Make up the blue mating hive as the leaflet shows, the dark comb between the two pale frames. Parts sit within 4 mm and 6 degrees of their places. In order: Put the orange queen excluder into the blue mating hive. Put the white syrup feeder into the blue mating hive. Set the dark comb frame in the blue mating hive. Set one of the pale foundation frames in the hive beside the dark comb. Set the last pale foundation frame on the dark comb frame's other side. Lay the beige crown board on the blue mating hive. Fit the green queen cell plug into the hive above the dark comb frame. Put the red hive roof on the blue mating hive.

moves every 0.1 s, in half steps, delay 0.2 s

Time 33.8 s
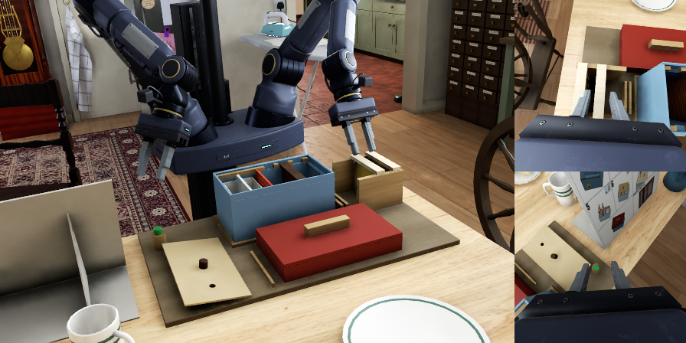C523 R433605506469583454410490543040e400519579 L557617550519583448406500466035e560521642

L503516492497498499500
L505524487
L505528487
L504526489
L501520493500502500481
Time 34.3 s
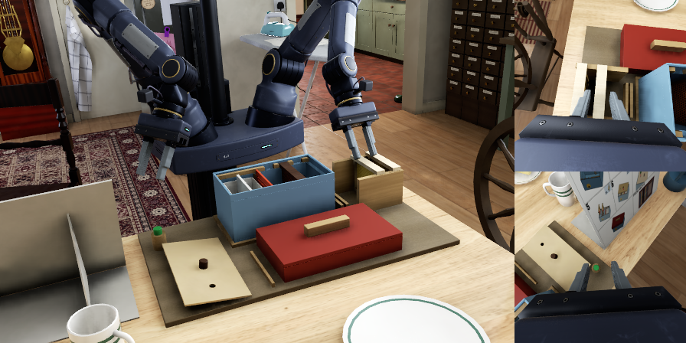C523 R433605506469583454410490543040e400519579 L558620548519583447406500465035e560522639

L501510497
L503504501500500500500
hold
hold
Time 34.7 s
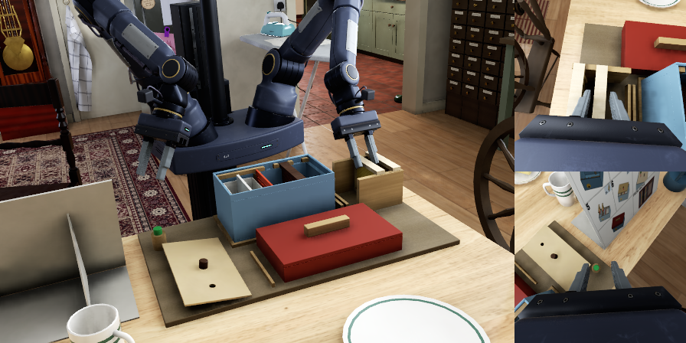C523 R433605506469583454410490543040e400518579 L559624546519583447406500466030e561525635

L499498503500500500491
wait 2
L501482502
L501460502
L499426503
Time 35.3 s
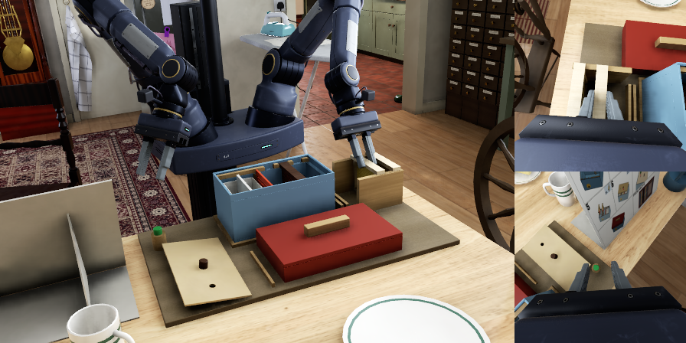C523 R433605506469583454410490543040e400518579 L559625546519583448406500466021e561525635

L498402501
L498392501
L494400501
L470418491
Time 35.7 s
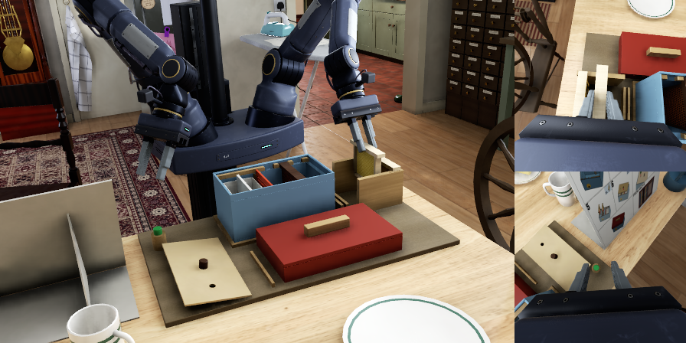C523 R433605506469583454410490543040e400518579 L559608546519583448406500466021e560519645

L444444481
L415464470
L399480464
L391488461
